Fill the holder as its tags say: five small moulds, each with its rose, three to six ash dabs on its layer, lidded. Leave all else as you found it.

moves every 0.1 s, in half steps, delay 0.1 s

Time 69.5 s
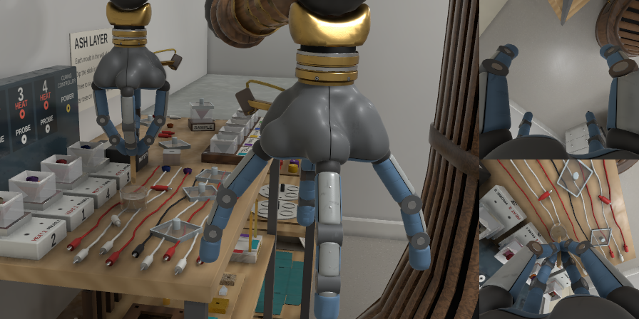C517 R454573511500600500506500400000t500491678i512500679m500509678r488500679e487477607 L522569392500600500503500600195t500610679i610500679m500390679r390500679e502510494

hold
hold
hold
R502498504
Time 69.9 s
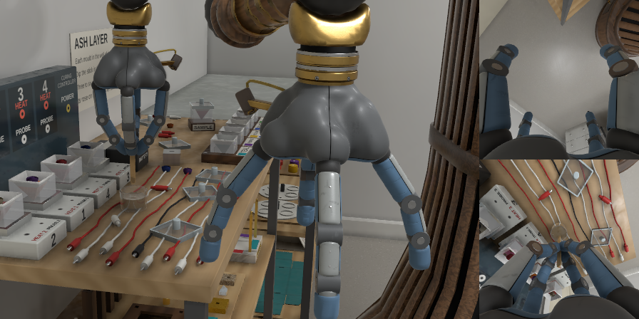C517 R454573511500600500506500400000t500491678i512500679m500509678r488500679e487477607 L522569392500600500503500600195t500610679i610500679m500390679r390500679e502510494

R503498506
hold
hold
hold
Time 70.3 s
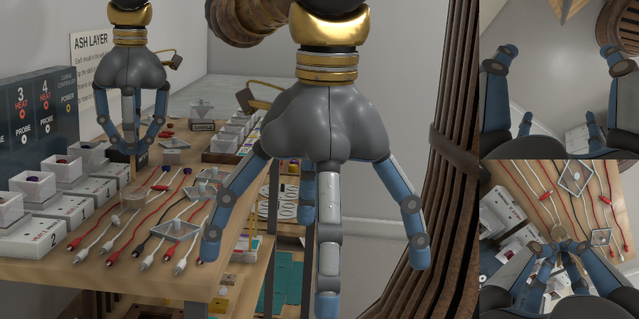C517 R454573512500600500506500400000t500491678i512500679m500509678r488500679e487477608 L522569392500600500503500600195t500610679i610500679m500390679r390500679e502510494

R502508502
R502520502
R504532502
R504536502
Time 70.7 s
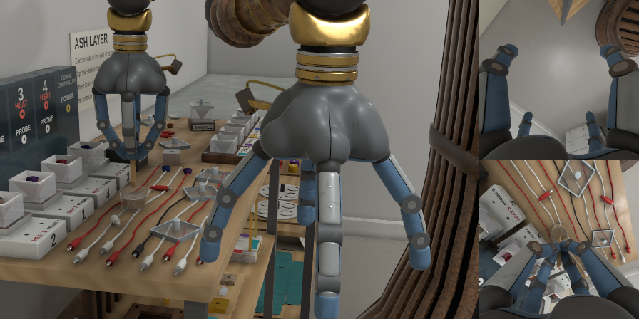C517 R454576511500600500506500400000t500491678i512500679m500509678r488500679e487478607 L522569392500600500503500600195t500610679i610500679m500390679r390500679e502510494

R502530502
R500518502
R502508504
R504498504
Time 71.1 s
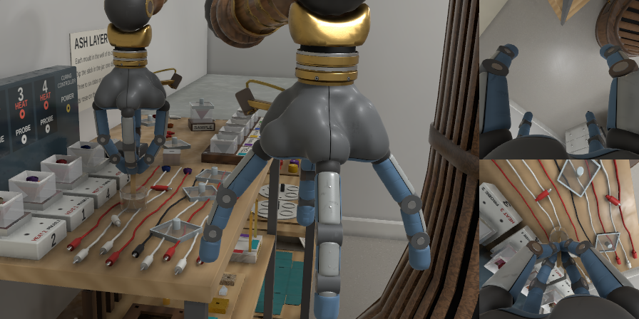C517 R454582511500600500506500400000t500491678i512500679m500509678r488500679e489482606 L521569392500600500503500600195t500610679i610500679m500390679r390500679e502510494

R502480502e496488500
R503462506e490478505
R506454519e491478525
R514454539e491480543
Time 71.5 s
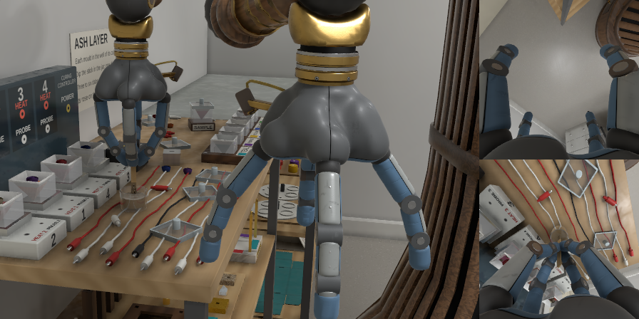C517 R454577512500600500506500400000t500491678i512500679m500509678r488500679e488479607 L521569392500600500503500600195t500610679i610500679m500390679r390500679e502510494

R523462568e496488573
R530472589e500490591
R533480601e507494602
R533484605e513494601
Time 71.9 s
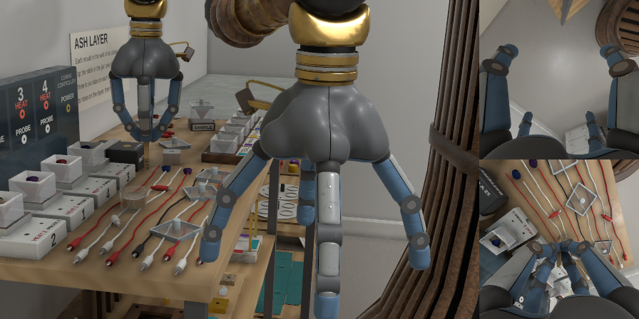C517 R459569528499600500506500400000t500491678i512500679m500509678r488500679e487476624 L521569393500600500503500600195t500610679i610500679m500390679r390500679e502510494

R533486605e519494601
R533488605e525494600
R535492607e531494599
R533492607e534490597
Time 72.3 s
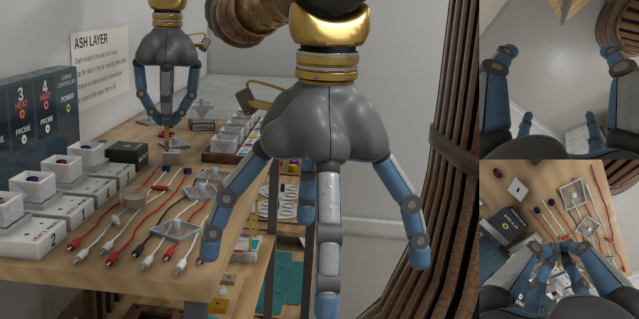C517 R466567551499600499506499400000t500491678i512500679m500509678r488500679e491474648 L522569392500600500503500600195t500610679i610500679m500390679r390500679e502510493

R533492607e540490594
R535494607e544488592
R535496605e550486591
R533496605e556484591
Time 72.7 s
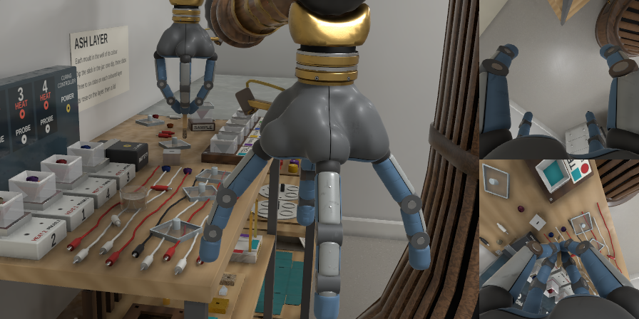C517 R474565574499600499506499400000t500491678i512500679m500509678r488500679e501472670 L522569392500600500503500600195t500610679i610500679m500390679r390500679e502510493

R533496605e559480586
R533498605e563478582
R533496605e567476577
R533498605e572474577
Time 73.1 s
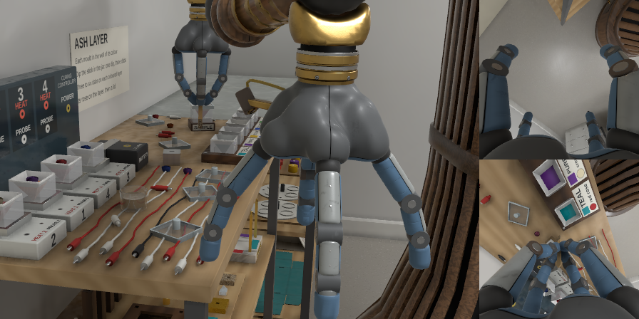C517 R481565598499600499506499400000t500491678i512500679m500509678r488500679e515467690 L522569393500600500503500600195t500610679i610500679m500390679r390500679e502510493

R535500605e576474570
R533498603e579472566
R533500603e581466562
R533500603
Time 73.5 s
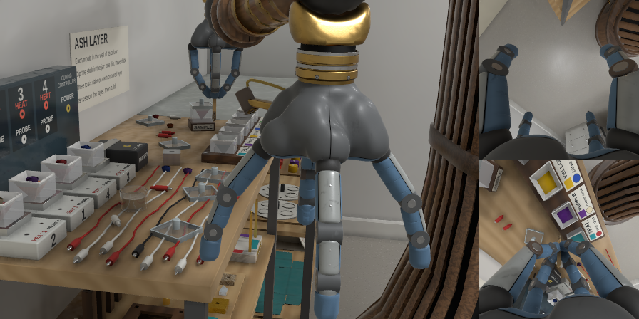C517 R488564621499600499506499400000t500491678i512500679m500509678r488500679e533461707 L522569393500600500503500600195t500610679i610500679m500390679r390500679e502510493

R535502603
R535504603
R533504603
R533504603
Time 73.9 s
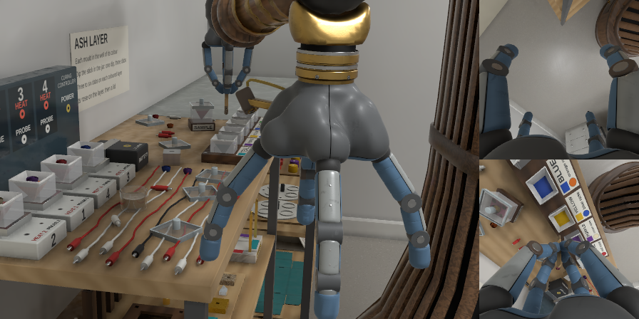C517 R496565644500600500506500400000t500491678i512500679m500509678r488500679e553454718 L522569393500600500503500600195t500610679i610500679m500390679r390500679e502510493

R533508603e575466524
R533512599
R529516583
R521520566
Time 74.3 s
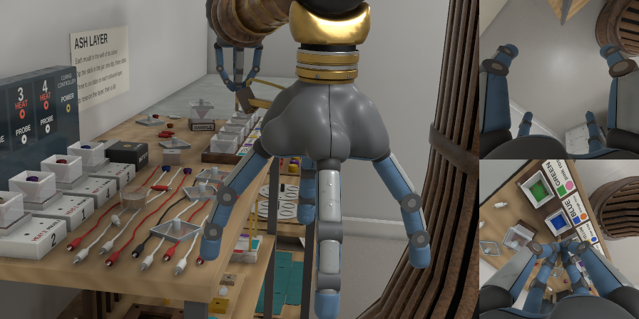C517 R503568667500600499506499400000t500491678i512500679m500509678r488500679e572447724 L522569393500600500503500600195t500610679i610500679m500390679r390500679e502510493

R514524537
R505528510
R502526498
R502518498
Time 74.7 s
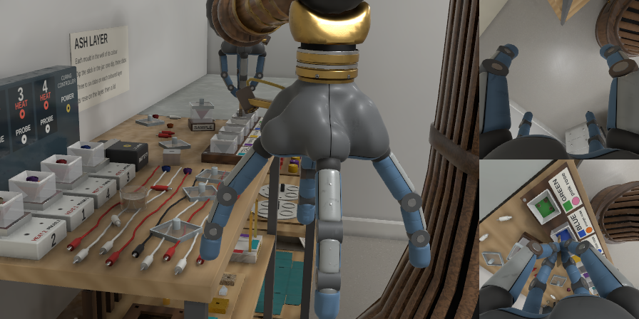C517 R505574674500600499506499400000t500491678i512500679m500509678r488500679e578448725 L522569393500600500503500600195t500610679i610500679m500390679r390500679e502510494

R506498497
R512486497
R523488493
R531496493
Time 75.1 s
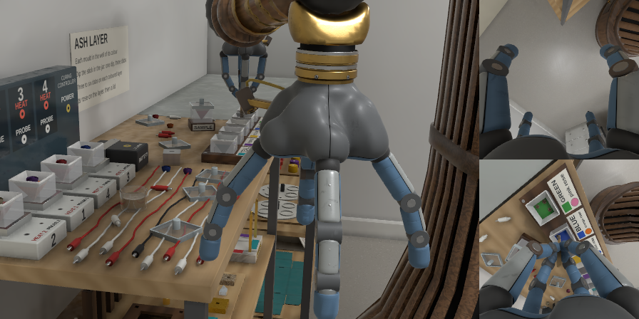C517 R507574674500600500506500400000t500491678i512500679m500509678r488500679e579449725 L521569393500600500503500600195t500610679i610500679m500390679r390500679e502510494

R523508493
R510514495
R501502494
R499486490
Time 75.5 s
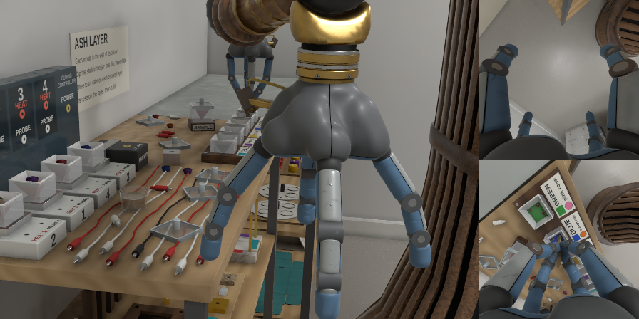C517 R510575673500600500506500400000t500491678i512500679m500509678r488500679e582450725 L522569393500600500503500600195t500610679i610500679m500390679r390500679e502510494

R498486478
R497496468
R497510476
R499514492
